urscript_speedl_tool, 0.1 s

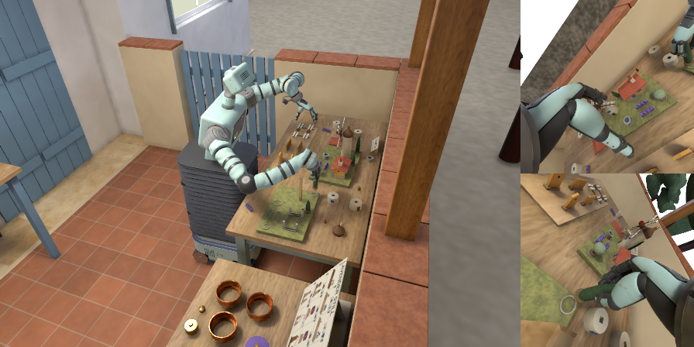R 226 1110 1413, 13 99 -6, 46 -1 89, 10, tips 13 27 104, 20 51 105, 5 49 105. L 199 940 1693, 0 100 0, -96 0 30, 81, tips 13 10 103, 18 -89 104, 3 -90 105. Base. Camera 1231, -3 60 80, 100 4 0

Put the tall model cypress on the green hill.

speedl(in_tool([0.012, -0.032, 0.069, -0.06, -0.02, -0.36]), a=5) # right
rq_move(255) # right
set_thumb([0.000, 0.000, 0.000]) # right
set_index([0.000, 0.000, 0.000]) # right
set_middle([0.000, 0.000, 0.000]) # right
speedl(in_tool([0.000, 0.000, 0.000, 0.00, 0.00, 0.00]), a=5) # left
rq_move(0) # left
set_thumb([0.000, 0.000, 0.000]) # left
set_index([0.000, 0.000, 0.000]) # left
set_middle([0.000, 0.000, 0.000]) # left
set_base([0.000, 0.000, 0.00])
